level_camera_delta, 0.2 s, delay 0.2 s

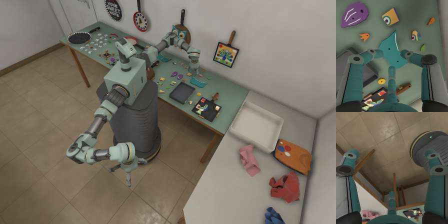R -152 923 289, 0 100 0, 2 0 100, 142, tips 0 -82 147, 71 41 147, -71 41 147. L 298 1004 1230, 16 96 22, 55 -27 79, 44, tips 0 30 147, 26 -15 146, -26 -15 146. Base. Camera 1128, 4 80 60, 100 -5 0

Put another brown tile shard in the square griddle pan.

R500500500i500500500m500500500 L491531601501502500499t500500500i500500500m500500500
